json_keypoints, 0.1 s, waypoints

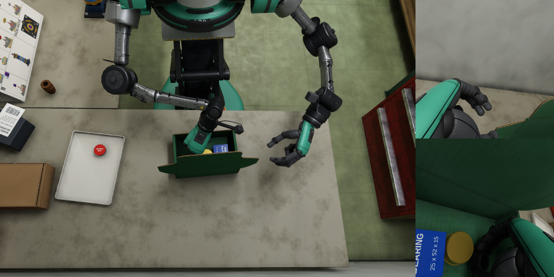R 492 -35 32, -12 -13 -98, 86 -51 -3, 26, tips 15 26 124, 24 65 125, 7 68 125, -10 43 55, -22 42 51. L 575 195 225, 9 -81 -57, -100 -8 -4, 31, tips 15 -24 124, 23 -70 125, 6 -70 125, -10 -40 66, -22 -39 59. Base. Camera 831 -54 1111, -33 5 -94, 7 100 3
{"right": {"points": [505.9, -19.1, 150.3, 472.1, -23.0, 33.0, 511.6, -46.4, 31.4], "thumb": [15.0, 25.5, 124.0], "index": [23.5, 65.3, 124.9], "middle": [6.5, 67.7, 124.8], "ring": [-9.8, 42.9, 55.5], "little": [-21.8, 42.1, 50.7]}, "left": {"points": [563.5, 292.7, 293.8, 549.1, 192.8, 224.0, 600.1, 197.0, 226.2], "thumb": [15.3, -23.6, 124.0], "index": [23.4, -69.9, 125.5], "middle": [6.3, -69.7, 125.2], "ring": [-9.9, -40.2, 66.0], "little": [-21.7, -39.0, 59.3]}, "base": [0.0, 0.0, 0.000]}

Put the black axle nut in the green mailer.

{"right": {"points": [505.6, -19.1, 140.4, 479.2, -27.2, 22.7, 504.6, -42.2, 21.7], "thumb": [16.0, 37.9, 121.0], "index": [22.8, 59.7, 123.6], "middle": [6.3, 61.3, 122.7], "ring": [-9.9, 43.2, 55.4], "little": [-21.1, 41.3, 51.3]}, "left": {"points": [563.9, 292.7, 292.9, 549.4, 192.9, 223.0, 600.3, 197.0, 225.2], "thumb": [15.4, -23.4, 124.0], "index": [23.6, -69.6, 126.0], "middle": [6.3, -70.3, 125.9], "ring": [-10.4, -40.2, 66.3], "little": [-20.5, -38.8, 59.5]}, "base": [0.2, 0.2, 0.000]}
